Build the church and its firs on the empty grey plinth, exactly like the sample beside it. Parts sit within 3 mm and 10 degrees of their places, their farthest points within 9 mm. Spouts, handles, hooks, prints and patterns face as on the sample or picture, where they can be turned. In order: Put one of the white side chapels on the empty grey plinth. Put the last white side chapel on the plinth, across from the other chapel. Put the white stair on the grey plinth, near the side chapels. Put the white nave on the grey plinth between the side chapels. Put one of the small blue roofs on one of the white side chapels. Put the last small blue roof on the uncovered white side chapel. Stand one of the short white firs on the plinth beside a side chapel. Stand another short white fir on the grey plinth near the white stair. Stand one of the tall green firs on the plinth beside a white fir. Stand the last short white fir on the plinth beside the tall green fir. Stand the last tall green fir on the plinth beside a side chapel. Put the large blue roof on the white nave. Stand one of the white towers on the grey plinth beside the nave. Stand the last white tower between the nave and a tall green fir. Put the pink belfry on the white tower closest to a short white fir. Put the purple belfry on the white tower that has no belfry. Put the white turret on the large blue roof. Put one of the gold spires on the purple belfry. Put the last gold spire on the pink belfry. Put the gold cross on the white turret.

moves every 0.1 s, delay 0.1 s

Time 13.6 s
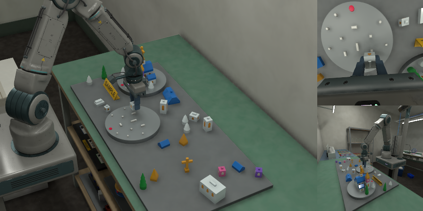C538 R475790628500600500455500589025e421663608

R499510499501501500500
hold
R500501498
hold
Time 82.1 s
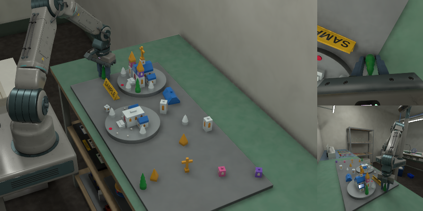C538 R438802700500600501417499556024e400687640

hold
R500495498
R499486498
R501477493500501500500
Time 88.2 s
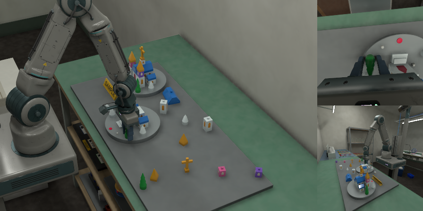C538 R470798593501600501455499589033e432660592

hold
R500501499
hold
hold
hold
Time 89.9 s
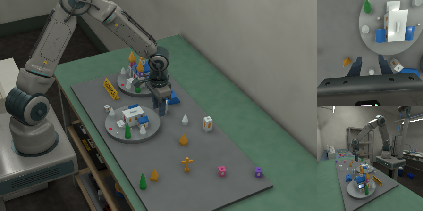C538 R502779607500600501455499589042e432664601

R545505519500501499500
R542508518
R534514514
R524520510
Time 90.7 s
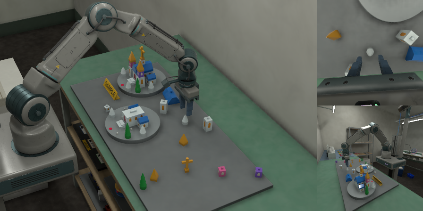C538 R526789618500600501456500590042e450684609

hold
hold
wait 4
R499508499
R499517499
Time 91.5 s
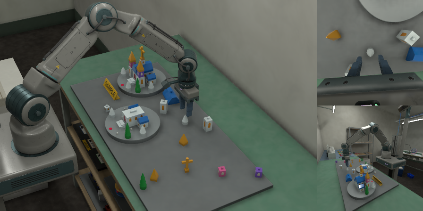C538 R526789618501600501456500590042e450684609

R500526498
R500528498
R499524499
R499517499
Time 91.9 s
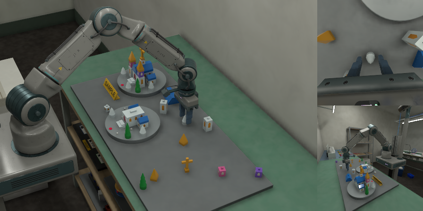C538 R526799618500600501456500590042e454688610

R499509499e501512510
Re499509510
hold
hold
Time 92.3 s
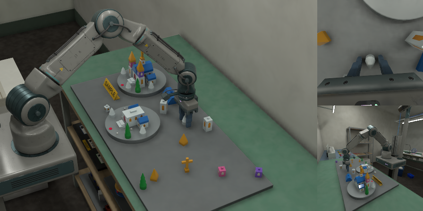C538 R526802618501600501456500590042e455691611

R500501498500500500460
R500501498500500500460
R499500498500500500460
R499500498
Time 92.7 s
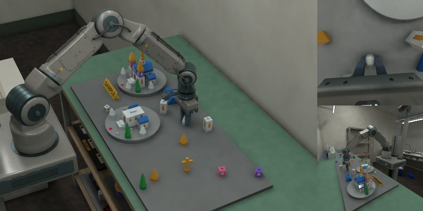C538 R526803618500600501456500590024e455691612

R499499499
R500491499
R498479498
R492465496
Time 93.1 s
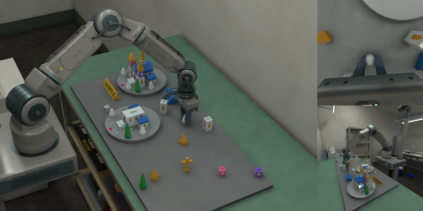C538 R526800618501600500456500590023e454690611

R485457494
R475457490
R465462487
R457470485e463469496
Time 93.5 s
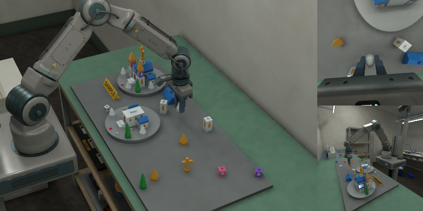C538 R518782616501600501456500590023e445678608

R453476483e462471494
R450483482e462473491
R449487481e463475488
R448492481e464478486
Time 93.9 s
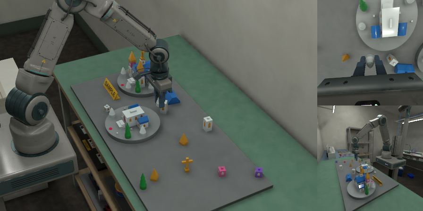C538 R497773609501600501456500590023e429662601

R448496482
R448502482
R449509482
R454520483
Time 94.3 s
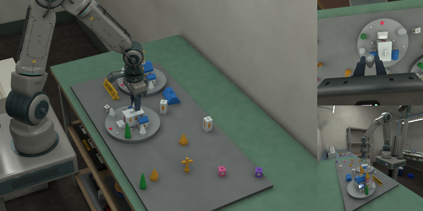C538 R475772602501600501456500590023e414652591

R461531486
R474539490
R485541493
R493533495
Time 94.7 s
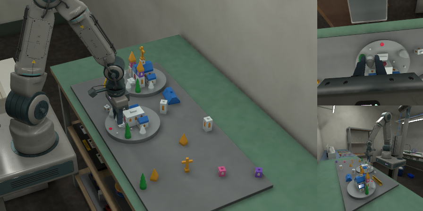C538 R460785597501600500456500590023e413651588

R497523497
R499512498
hold
hold
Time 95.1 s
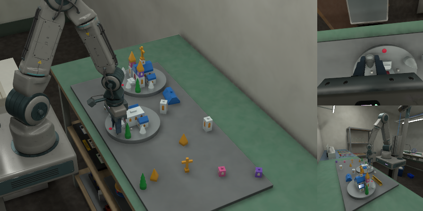C538 R459793597500600500456500590023e421655592

hold
R500505498
R500508498
R500509499e504507514
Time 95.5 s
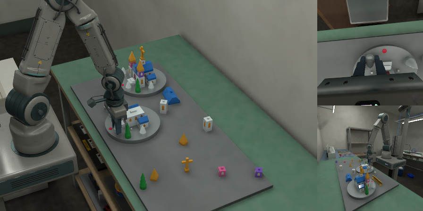C538 R459794596500600500456500590023e422655592

R500508498e504507514
R499508498e505507513
R499509498501500500500e506507512
R500509498
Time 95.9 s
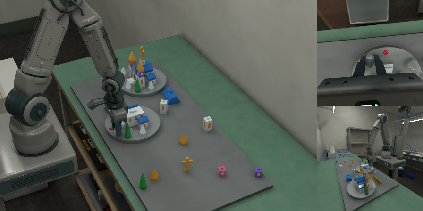C538 R459797597501600501456500590023e425657594

R499510498
hold
hold
R499504497
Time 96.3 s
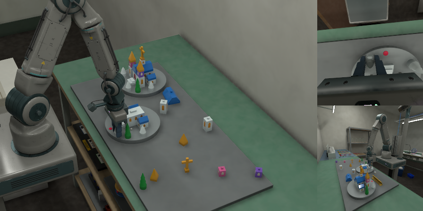C538 R460798597501600501456499590023e427658594

R499502497500500500510
R499501498500500500509
hold
hold
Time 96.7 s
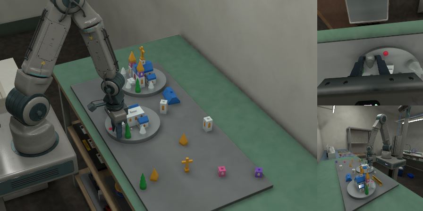C538 R459798597501600501456499590033e427658594

R500502498
hold
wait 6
R499503498
hold
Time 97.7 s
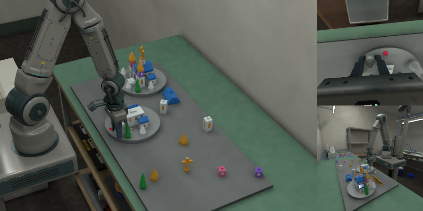C538 R460798597501600501456500590032e427658594

hold
hold
R500494498
R500484497
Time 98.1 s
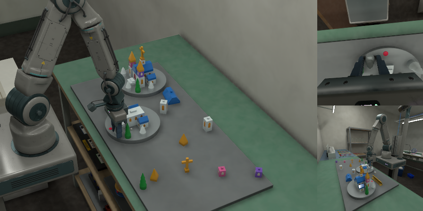C538 R459798597501600501456499590032e427658594

R501474493500502500500
R504469486500504500500
R509469476500507500500
R513474465500509500510
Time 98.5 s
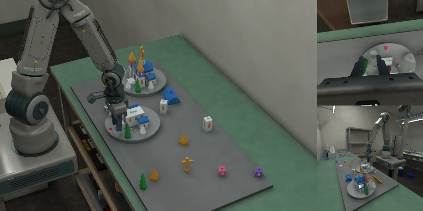C538 R461786593501600501459499591032e416653590

R516481458500510500500
R518486454500510501500
R518491453500510501500
R519494452500510500500
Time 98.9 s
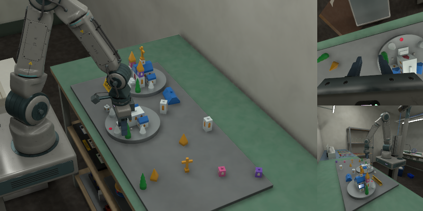C538 R468777575500600501474499596042e414649581

R519496452500510500500
R519497451499510500500e520508504
R519498451499510500500e522509504
R518499453500509500500e523510501
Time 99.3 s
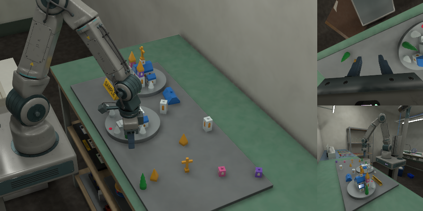C538 R476775555501600501488499599042e421651578

R518502453500509500500e525511499
R517505455500509500500e527513499
R514512465500508500500
R509518476500506500500
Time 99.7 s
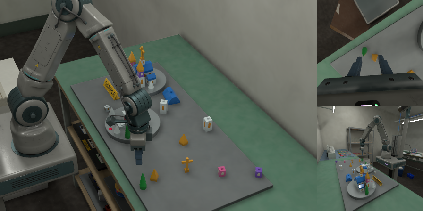C538 R484775536501600501502499600042e434656574

R504519487
R501517495
R500510498
hold
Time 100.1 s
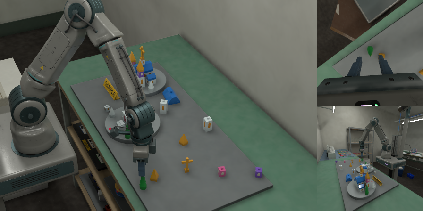C538 R486783532500600501506499600042e443661572

hold
R499502498
R499503498
R500509499500501500500
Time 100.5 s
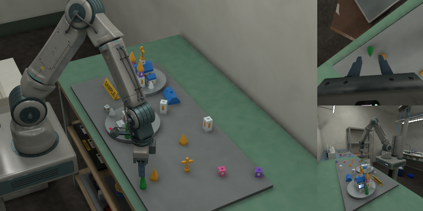C538 R486783532501600501506499600042e443661572

R500517499
R500526498
R500531498
R500532498
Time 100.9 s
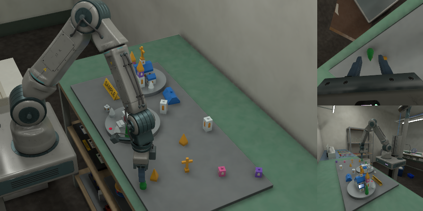C538 R486791532500600501507499600042e447664570

R500531499
R500525499
R499517498
R499509498
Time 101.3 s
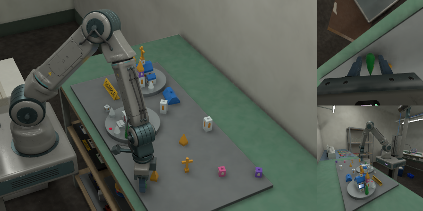C538 R486802532500600501507499600042e455670566

hold
hold
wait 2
R500501499500500500460
R500501499500500500460
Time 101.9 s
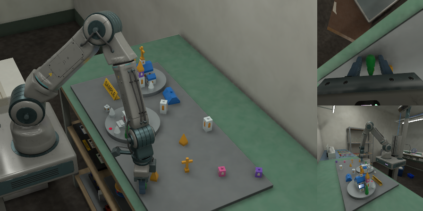C538 R486803532501600501507499600042e456671565

R499501499500500500460
hold
R500500498
R500492498e493495516
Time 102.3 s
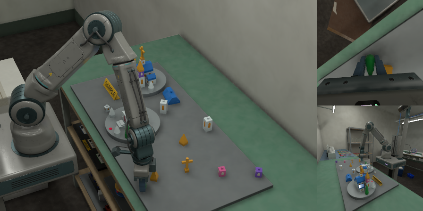C538 R486803532501600501507499600024e456671566

R499482500e486489520
R498471506e476481525
R497463514e467477528
R494463525e460476532
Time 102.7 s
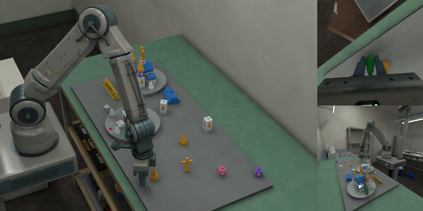C538 R486795533501600501507499600024e451667570

R491469535e458478532
R491477542e459482530
R490483545e462486527
R490488547e465489525
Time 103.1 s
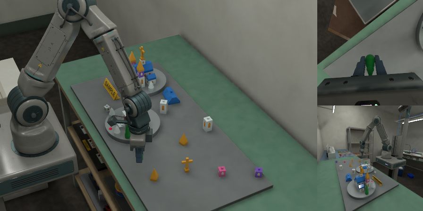C538 R482781548501600500507499600024e435658579

R490492549e469492523
R490496550e472495522
R490498549e475497521
R489499549e478499521
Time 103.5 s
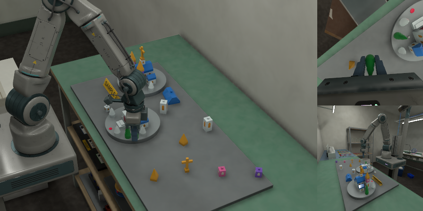C538 R478777569500600500507500600024e422653586

R489499550e480501522
R490499550e482503523
R490500550e483505524
R489501550e485507526
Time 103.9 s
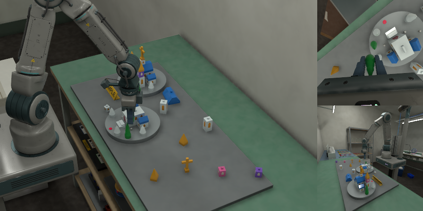C538 R473776591500600500507500600024e413653593

R489502550e486509528
R490504549e489512531
R490509548
R490516547
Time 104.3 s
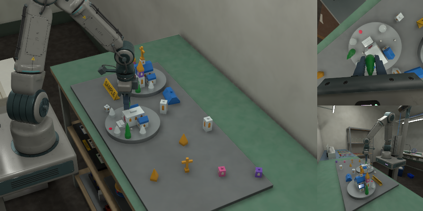C538 R469776614500600500507500600024e407655601

R491522543
R494529532
R496532520
R498528509
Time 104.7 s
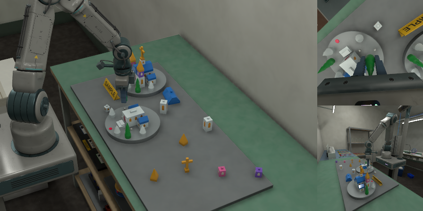C538 R465785632500600500507500600024e407662613

R499520501
R499510498
hold
hold
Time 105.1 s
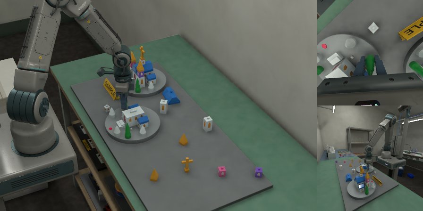C538 R464794635500600501507499600024e411666618

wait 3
R500500499
hold
R500500498
R500500498
hold
hold
R499504499
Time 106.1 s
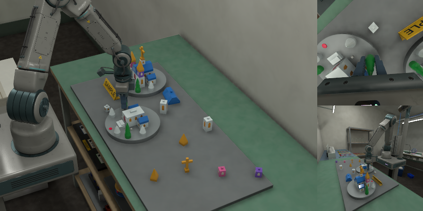C538 R464793635500600501507499600024e411666618

R499507499501500501500
R500508498e502511512
R500507498e500511513
R499507499
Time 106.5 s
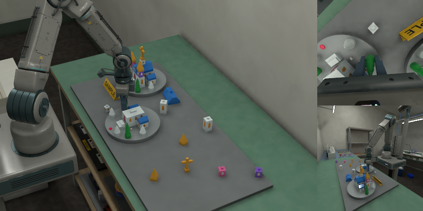C538 R464796635499600501507499600024e412667619

R500508498
R499509498
R499509498
R499508498
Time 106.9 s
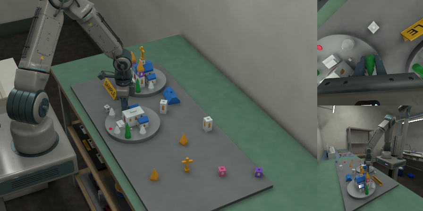C538 R464798635499600502507498600024e413669620

hold
hold
R499504498
R499502498500500500510
R499501498500500500508
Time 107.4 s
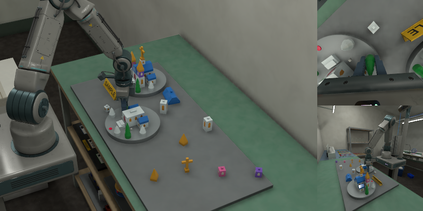C538 R464798635499600502507498600024e414669620

hold
hold
hold
hold
R499492498
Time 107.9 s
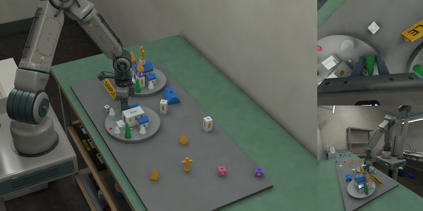C538 R464799635499600501507499600032e414669620

R500482499
R502469500500498500500
R506461501500497500500
R513460505500495500500
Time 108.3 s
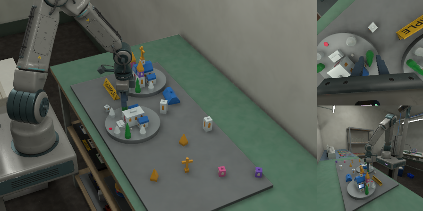C538 R465789635499600501505499600032e410665617

R521466510500494500540
R532476515500493500540e508512514
R539486518500492500540e517520523
R543496520500492499526
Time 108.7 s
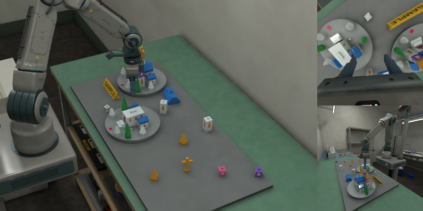C538 R476775641499600501495499600087e408662614

R544503521500492499500
R544507521500492500500
R544509521500492500500
R543512520501491499500
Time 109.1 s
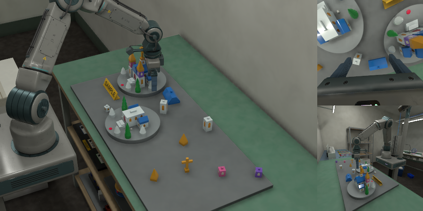C538 R495776651499600500483500599098e421672621

R540516519501491499500
R532521515501493500500e529543517
R523524510501495500500e522539515
R511522505500497499500e514528511
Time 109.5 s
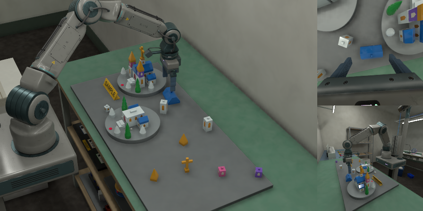C538 R511783658499600501472499596098e435686626

R503516500e507519508
R500509498
hold
hold
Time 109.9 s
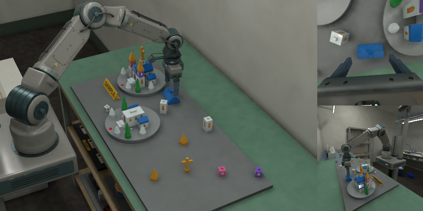C538 R513789660500600500470500596098e438692628

hold
hold
R499508499
R499516498
R500524498
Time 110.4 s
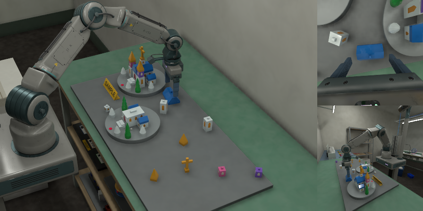C538 R513791660500600500471500596098e438693628

R500527498
R499524499
R499516499
R499508498
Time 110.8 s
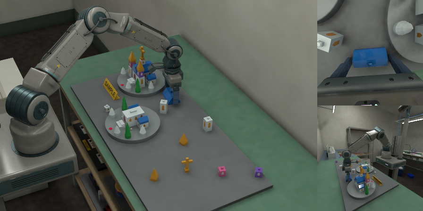C538 R513801660500600500471500596098e441698630

hold
R499500498
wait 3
R499500498501500500460
R499500499501500500460
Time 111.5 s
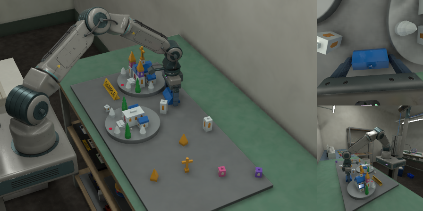C538 R513803660500600500471500596098e441699630

R500500498500500500460
R500500498500500500490
R500495498500501500490
R499486498500501500490
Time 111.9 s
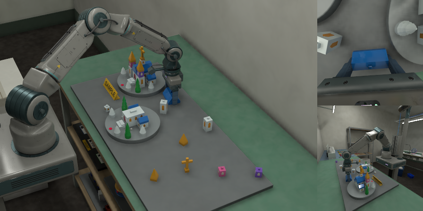C538 R513803660500600501470499596079e442699630

R497475496500505500500
R493466492500511500500
R489465488500515500500e483485502
R486470484500517500500e481486503
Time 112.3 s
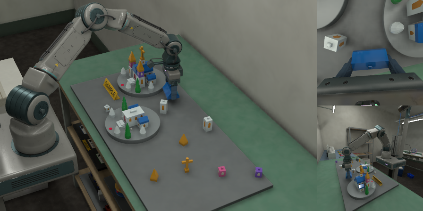C538 R512793658500600501479499598079e438692628

R484477481500518500500
R483482479500518500500
R482486478500519500500
R482489478500519500500
